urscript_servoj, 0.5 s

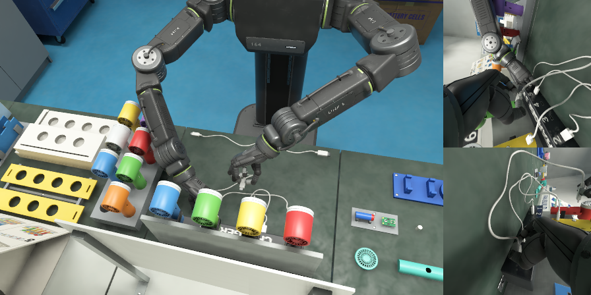R joints 84 32 -100 66 118 -27 -89, 700 -117 821, 65 0 -76, 0 100 0, 0, tips 17 34 89, 16 44 88, 5 38 53, -8 35 48, -18 35 43. L joints 112 22 -121 85 104 -19 -43, 640 -5 936, 64 -1 -76, 0 100 -1, 3, tips 14 -28 91, 15 -49 92, 5 -38 52, -9 -36 47, -19 -35 43. Torso joints 606. Base. Camera 1002 109 1701, -51 -21 -83, -24 97 -10
servoj([1.4730, 0.5595, -1.7479, 1.1504, 2.0631, -0.4709, -1.5533]) # right
rq_move(255) # right
set_thumb([0.017, 0.034, 0.089]) # right
set_index([0.016, 0.044, 0.088]) # right
set_middle([0.005, 0.038, 0.053]) # right
set_ring([-0.008, 0.035, 0.048]) # right
set_little([-0.018, 0.035, 0.043]) # right
servoj([1.9530, 0.3860, -2.1045, 1.4882, 1.8079, -0.3296, -0.7467]) # left
rq_move(246) # left
set_thumb([0.014, -0.028, 0.091]) # left
set_index([0.015, -0.049, 0.092]) # left
set_middle([0.005, -0.038, 0.052]) # left
set_ring([-0.009, -0.036, 0.047]) # left
set_little([-0.019, -0.035, 0.043]) # left
set_torso([0.606])
set_base([0.000, 0.000, 0.0000])

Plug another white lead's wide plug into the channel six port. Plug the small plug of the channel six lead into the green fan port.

servoj([1.6466, 0.5049, -2.0879, 1.1449, 2.5722, -0.3481, -1.8390]) # right
set_thumb([0.015, 0.033, 0.089]) # right
set_index([0.015, 0.046, 0.091]) # right
set_middle([0.005, 0.037, 0.056]) # right
set_ring([-0.008, 0.034, 0.051]) # right
set_little([-0.018, 0.034, 0.045]) # right
servoj([1.9570, 0.3870, -2.1080, 1.4933, 1.8025, -0.3268, -0.7392]) # left
rq_move(255) # left
set_thumb([0.015, -0.039, 0.085]) # left
set_index([0.018, -0.036, 0.084]) # left
set_middle([0.005, -0.038, 0.053]) # left
set_ring([-0.009, -0.037, 0.046]) # left
set_torso([0.607])
set_base([0.000, 0.000, -0.0006])
